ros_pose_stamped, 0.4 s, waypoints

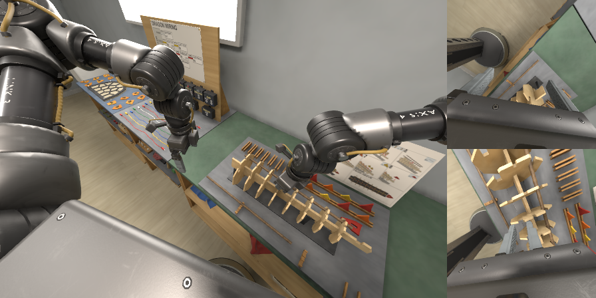R 453 -78 242, 19 10 -98, 85 -51 12, 22. L 400 260 323, 0 0 -100, 99 16 0, 110. Base. Camera 124 27 728, 63 23 -74, 34 -94 0
right_pose: {position: {x: 0.4530, y: -0.0778, z: 0.2420}, orientation: {x: 0.862, y: 0.495, z: 0.109, w: 0.005}}
right_gripper: {position: 0.0223}
left_pose: {position: {x: 0.4002, y: 0.2602, z: 0.3231}, orientation: {x: 0.648, y: 0.762, z: -0.001, w: 0.000}}
left_gripper: {position: 0.1100}
base: {forward: 0.0000, left: 0.0000, turn_left: 0.000}

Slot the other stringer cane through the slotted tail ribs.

right_pose: {position: {x: 0.4022, y: -0.0283, z: 0.1762}, orientation: {x: 0.828, y: 0.539, z: 0.152, w: 0.012}}
left_pose: {position: {x: 0.4007, y: 0.2602, z: 0.3227}, orientation: {x: 0.648, y: 0.762, z: -0.001, w: 0.000}}
